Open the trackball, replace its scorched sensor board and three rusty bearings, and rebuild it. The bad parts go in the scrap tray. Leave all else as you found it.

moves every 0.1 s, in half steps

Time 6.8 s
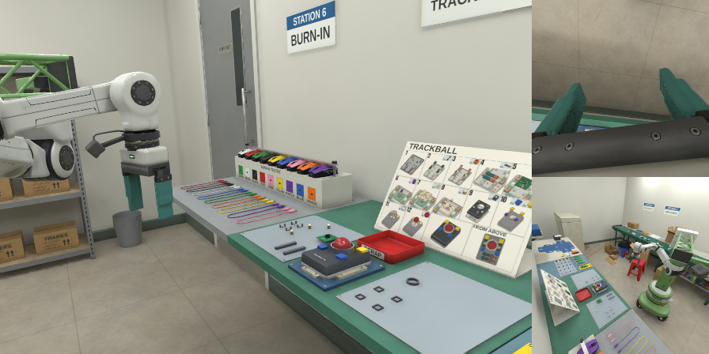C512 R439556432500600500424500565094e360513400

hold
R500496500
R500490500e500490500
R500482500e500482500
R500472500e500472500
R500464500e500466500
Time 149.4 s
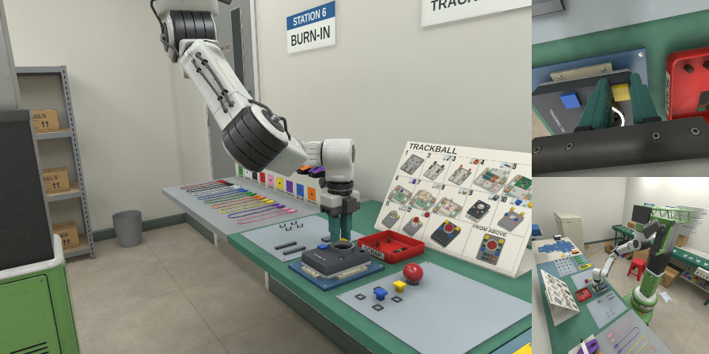C512 R544599488500600500586500551027e494520422

R502462495e505480487
R514456470e501468476
R528462441e493460468
R538478419e488460466
R543494406e485464469
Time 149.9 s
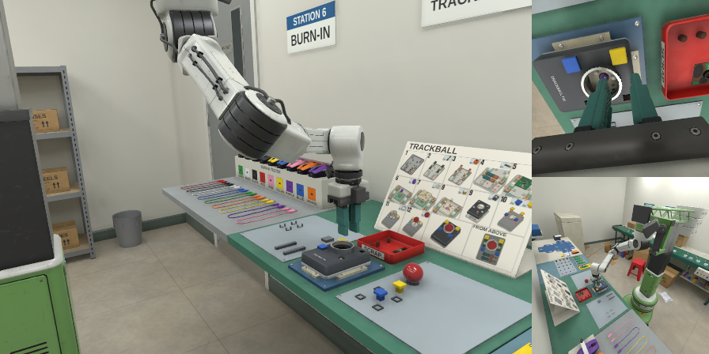C512 R548590480500600500586500551027e493513416

R548506402e487470475
R549510399e490474480
R548516402e496480486
R546522403e499486492
R544530408e506492498
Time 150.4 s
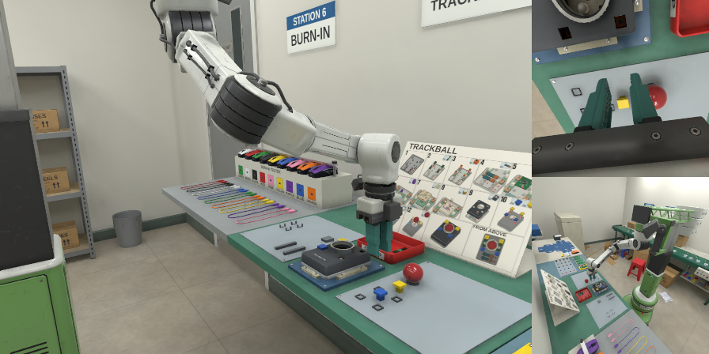C512 R560593455500600500586500551027e491506412

R541534416e510498504
R530536436
R518536460
R508524482
hold
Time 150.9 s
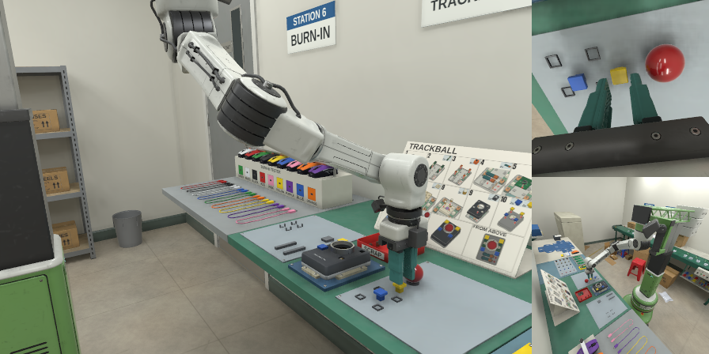C512 R567602438500600500586500550027e493508413

hold
hold
R500514500
R500526500500500500483
R499522503
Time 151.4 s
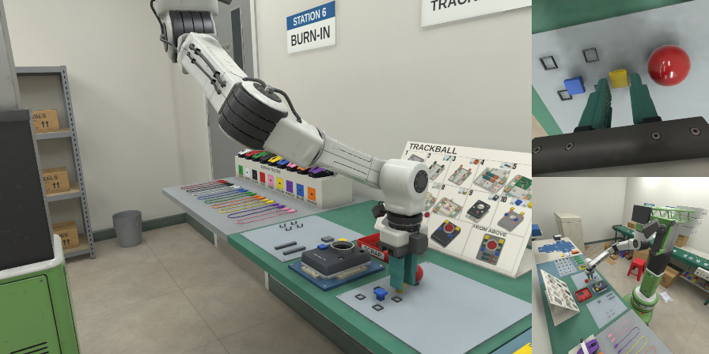C512 R568606438500600500586500550027e493510414

hold
R500502500
hold
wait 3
R500496500
R500490500
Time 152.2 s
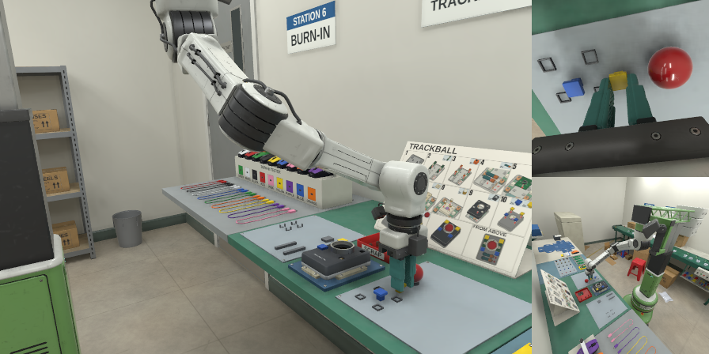C512 R567606438500600500586500551020e493510415

R500482500
R499472503
R496456510e498474484
R489440526e496468480
R478438552e493474483
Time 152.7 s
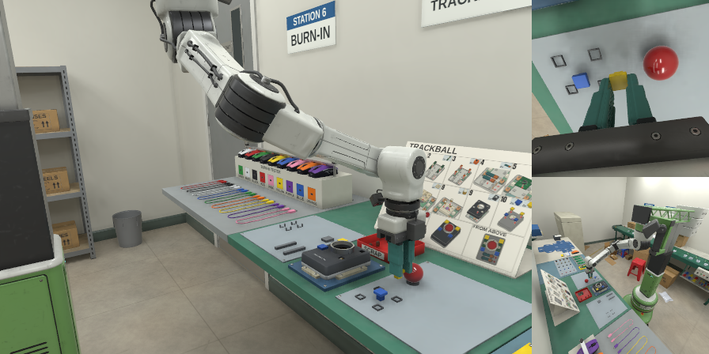C512 R567597440500600500586500551020e492505412

R468444578e494488492
R461460594e497500499
R459476599e506512508
R461498594e509524516
R466520579e509532522
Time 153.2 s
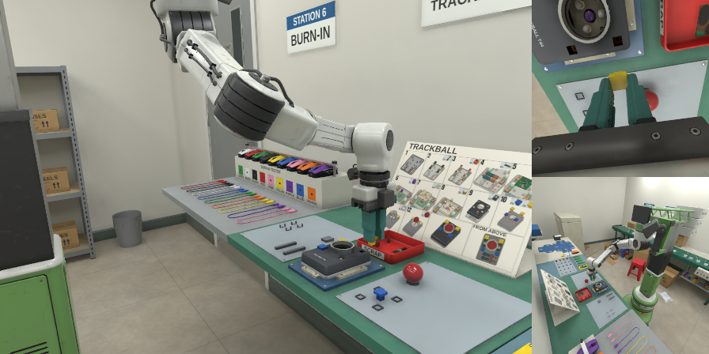C512 R558588461500600500586500551020e492506412

R481536547e504532520
R492542518e501526517
R498534501e498516510
R500518500
hold
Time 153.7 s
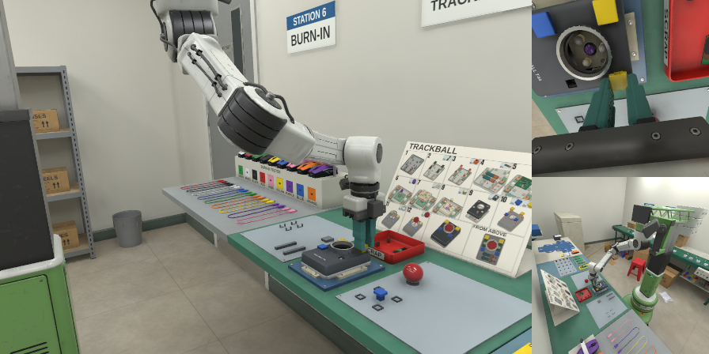C512 R555596469500600500586500550020e493512416

hold
R500500500
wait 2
R500506500
R500514500
R500516500
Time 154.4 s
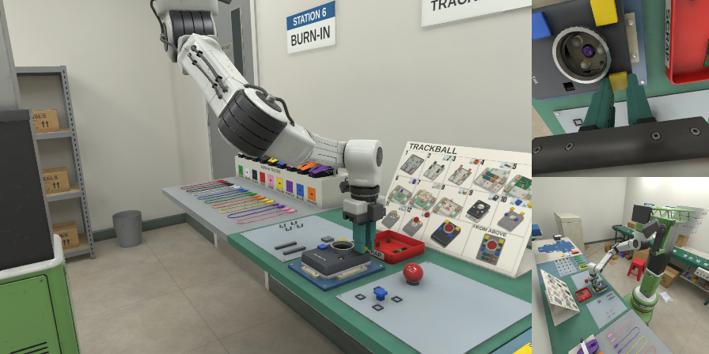C512 R555598469500600500586500551020e493513416

R500512500
R500510500
R500514500
R500518500
R500522500
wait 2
R500512500
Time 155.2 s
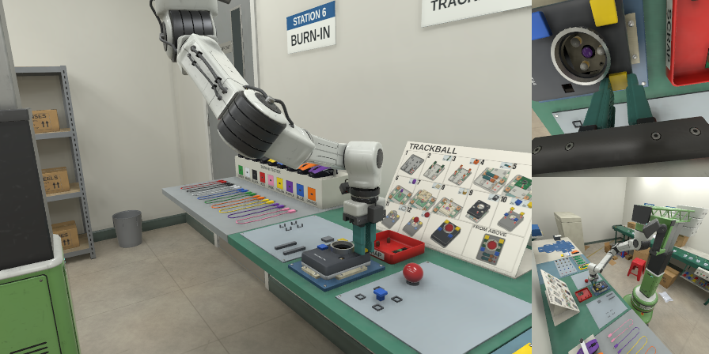C512 R555599469500600500586500551020e493513417

R500502500500502500510
R500500500500502500507
hold
hold
R499496498
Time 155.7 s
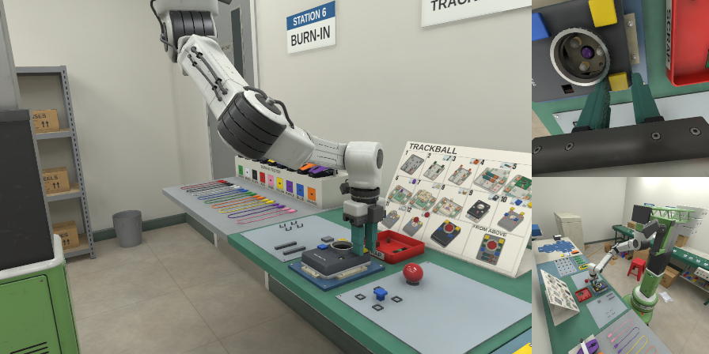C512 R555599470500600500587500550030e493514417

R499480498
R500462496e503476486
R501458471
R501468445
R501484419
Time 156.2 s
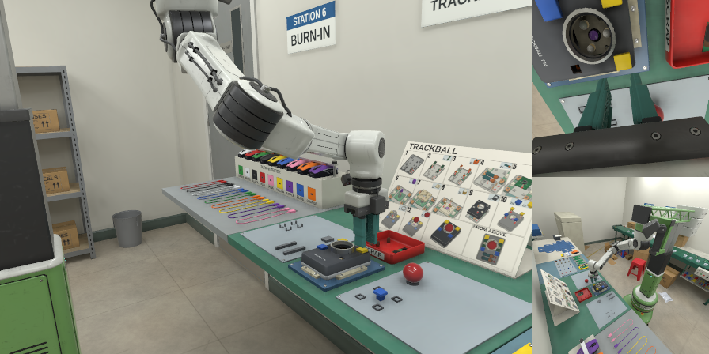C512 R555592464500600500587500550027e491508412

R501500409
R501514404e469478476
R501522404e475480480
R501528409
R501534419
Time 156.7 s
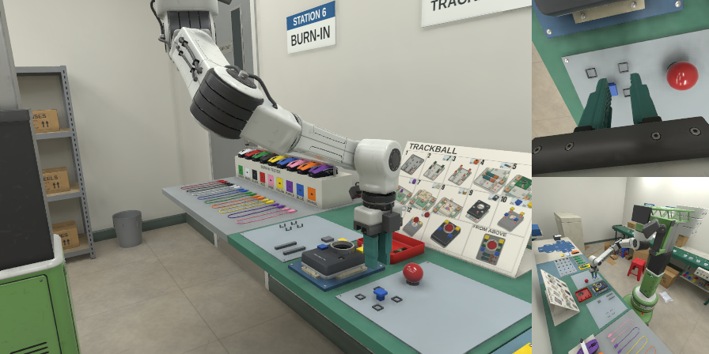C512 R555595440500600500587500550027e483504407

R502538441
R500536463
R499524483
hold
hold
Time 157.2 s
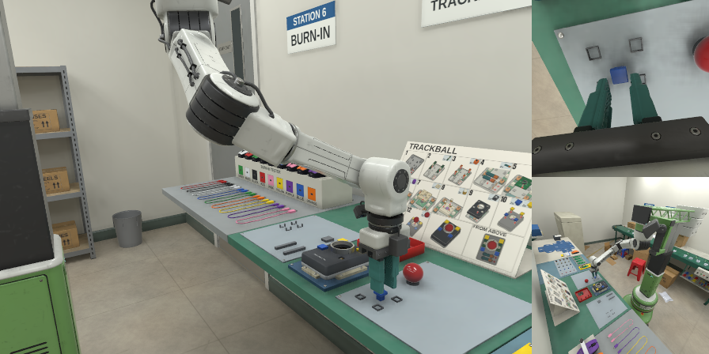C512 R555602431500600500587500550027e481506408

hold
R500512500
R500524500500498500483
R499522503
R501510502
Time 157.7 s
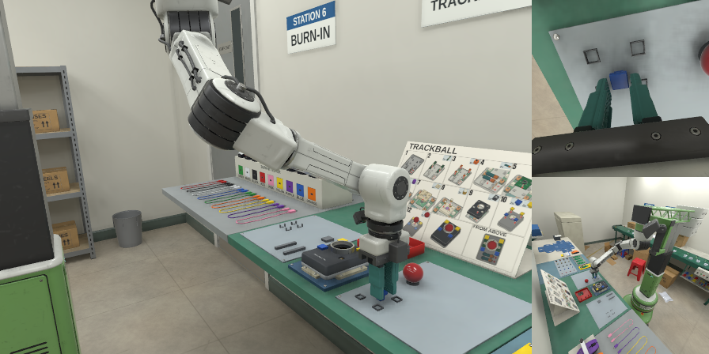C512 R555606431500600500586500551023e482508409

hold
hold
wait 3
R500496500
R500490500
R500480500
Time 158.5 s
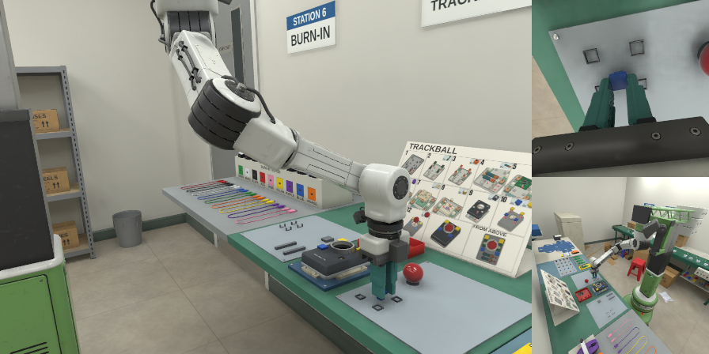C512 R555605431500600500586500551020e482508409

R499472503e498480490
R492456512e494472485
R486442523e489472483
R473438550e485478485
R462446574e485486489
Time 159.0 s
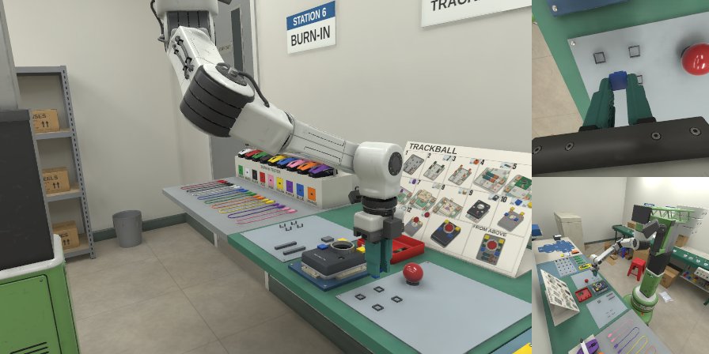C512 R553593436500600500586500551020e479502405

R456460592e490500498
R455476595e495514504
R455498590500502500500e500526511
R460518577
R478536546
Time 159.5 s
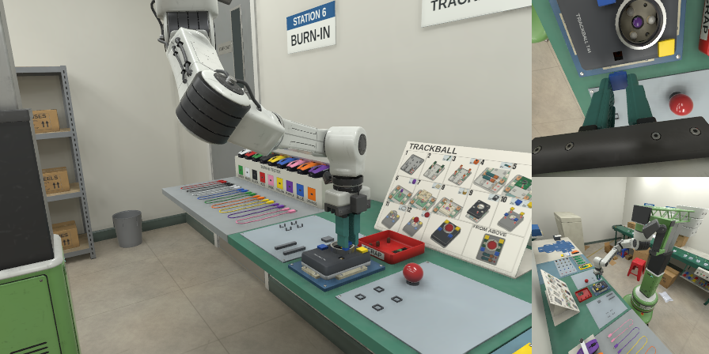C512 R542589459500600500587500550020e478506407

R492544516
R498534501
R500518500
hold
hold
